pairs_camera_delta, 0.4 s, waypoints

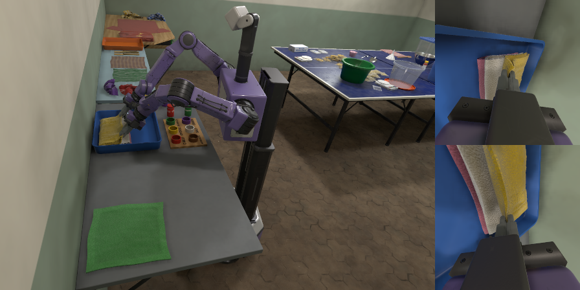R -534 -170 1522, -69 68 24, -66 -46 -60, 4. L -476 -57 1369, -69 68 24, -66 -46 -59, 4. Base. Camera 1632, 11 -82 -57

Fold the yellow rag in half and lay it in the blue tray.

R: position x=+19 y=+10 z=+17 rotation rx=-0.2 ry=-0.2 rz=+0.3 grip=-4 | L: position x=+21 y=+11 z=+17 rotation rx=-0.2 ry=-0.1 rz=+0.1 grip=-3 | base forward=+0 left=+0 turn_left=+0.0
